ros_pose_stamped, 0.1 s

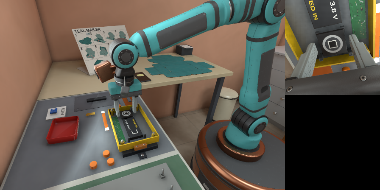R 631 422 41, -1 -1 -100, 77 63 -1, 56. Base. Camera 414 875 395, 28 -83 -49, -94 -33 2
pose: {position: {x: 0.6314, y: 0.4220, z: 0.0406}, orientation: {x: -0.429, y: -0.903, z: 0.004, w: 0.003}}
gripper: {position: 0.0558}
base: {forward: 0.0000, left: 0.0000, turn_left: 0.000}

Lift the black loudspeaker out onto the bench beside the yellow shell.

pose: {position: {x: 0.6313, y: 0.4224, z: 0.0369}, orientation: {x: -0.429, y: -0.903, z: 0.004, w: 0.003}}
base: {forward: -0.0001, left: 0.0000, turn_left: 0.000}
